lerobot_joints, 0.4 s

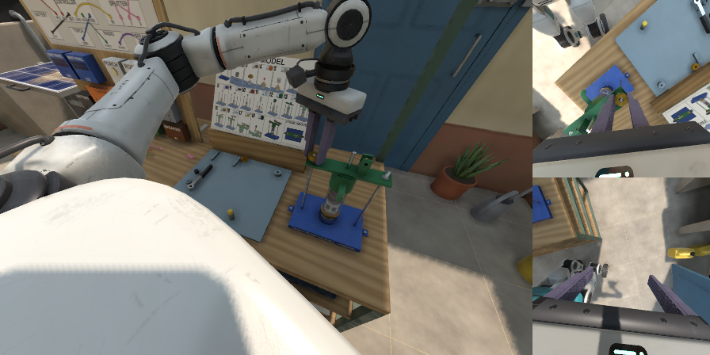R joints 147 73 -112 109 -64 115 -142, 337 -381 367, 0 0 -100, 0 -100 0, 128. L joints 102 46 -87 95 99 -101 -137, 478 232 254, 0 0 -100, 13 99 0, 29. Torso joints 360. Base. Head 45 46. Camera 128 57 551, 50 49 -71, 70 -71 0
{"right_j1.pos": 146.8, "right_j2.pos": 73.2, "right_j3.pos": -112.4, "right_j4.pos": 108.5, "right_j5.pos": -63.8, "right_j6.pos": 115.2, "right_j7.pos": -141.9, "right_grip.pos": 100, "left_j1.pos": 101.8, "left_j2.pos": 45.5, "left_j3.pos": -86.6, "left_j4.pos": 95.3, "left_j5.pos": 99.5, "left_j6.pos": -100.7, "left_j7.pos": -136.8, "left_grip.pos": 22, "t1.pos": 359.9, "forward.pos": 0.0, "left.pos": 0.0, "turn_left.pos": 0.0, "pan.pos": 44.7, "tilt.pos": 45.5}

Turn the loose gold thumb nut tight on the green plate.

{"right_j1.pos": 146.7, "right_j2.pos": 73.2, "right_j3.pos": -112.5, "right_j4.pos": 108.7, "right_j5.pos": -63.9, "right_j6.pos": 115.0, "right_j7.pos": -141.8, "right_grip.pos": 100, "left_j1.pos": 101.4, "left_j2.pos": 45.5, "left_j3.pos": -86.4, "left_j4.pos": 95.3, "left_j5.pos": 99.3, "left_j6.pos": -100.7, "left_j7.pos": -146.2, "left_grip.pos": 31, "t1.pos": 361.1, "forward.pos": -0.2, "left.pos": 0.0, "turn_left.pos": 0.0, "pan.pos": 44.7, "tilt.pos": 45.5}
